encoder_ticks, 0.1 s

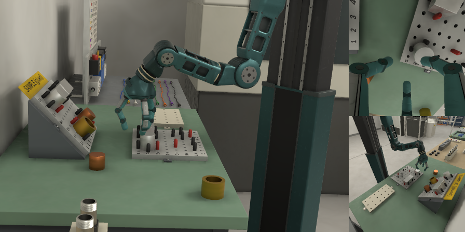R joints 24 7 102 -17 -73 -154, 434 -190 96, 0 0 -100, -64 77 0, 64, tips 0 -40 152, 35 20 152, -35 20 152. Torso joints 811. Base. Camera 1347 939 499, -66 -71 -24, -74 67 6
2318,2133,3209,1849,1214,300,64,0,-40,152,35,20,152,-35,20,152,811,0,0,2048

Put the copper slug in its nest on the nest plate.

2267,2206,3111,1820,1225,351,64,0,-40,152,35,20,152,-35,21,152,811,0,0,2048
